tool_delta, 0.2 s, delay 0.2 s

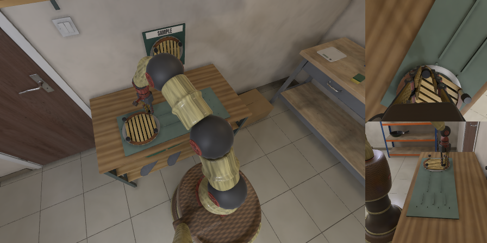R -227 864 597, 0 100 1, 83 0 -55, 27. Camera 938, 0 86 51, 100 0 0

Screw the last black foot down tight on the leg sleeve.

R499500501500499604494
